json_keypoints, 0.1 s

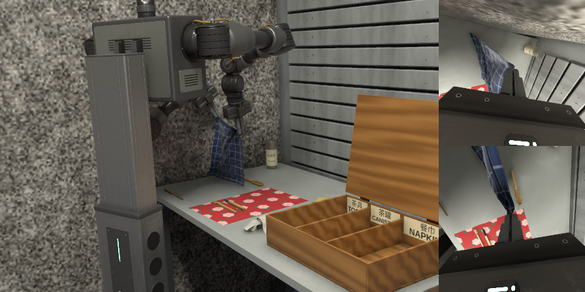R 496 -60 255, 24 3 -97, 87 -44 20, 3. L 570 119 308, 48 -18 -86, 76 -39 51, 2. Base. Camera -1255 -1229 639, 79 58 -21, 58 -81 -6
{"right": {"points": [467.0, -63.6, 371.2, 486.0, -54.5, 252.5, 506.0, -64.6, 257.1]}, "left": {"points": [511.4, 140.0, 410.3, 577.8, 114.6, 313.0, 561.3, 123.1, 302.0]}, "base": [0.0, 0.0, 0.000]}

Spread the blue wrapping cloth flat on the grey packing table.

{"right": {"points": [489.2, -73.4, 385.7, 511.6, -65.7, 267.6, 530.3, -75.2, 272.5]}, "left": {"points": [531.7, 130.4, 425.7, 601.3, 103.2, 331.4, 586.5, 110.8, 320.3]}}
